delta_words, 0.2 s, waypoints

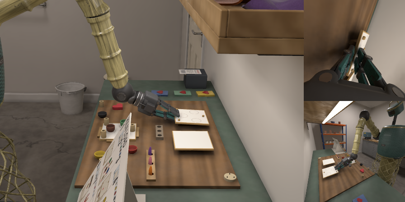R 101 614 1354, 90 43 1, 43 -90 0, 12. Base. Camera 660, 1 38 93, 100 -2 0

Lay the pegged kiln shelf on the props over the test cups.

R right 1 down 2 tipaway 0 close 12 B500500500
